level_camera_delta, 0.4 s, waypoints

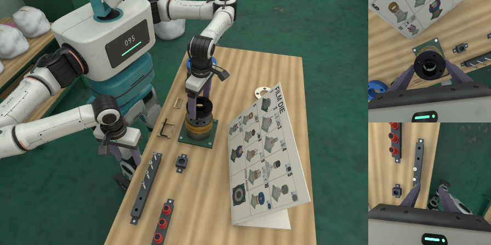R -210 696 386, 0 100 0, -97 0 25, 60. L 42 655 588, 0 100 1, -50 1 -87, 101. Base. Camera 824, -2 79 61, 100 3 0

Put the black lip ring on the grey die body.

R499500500 L500502500500500500494 B500500500
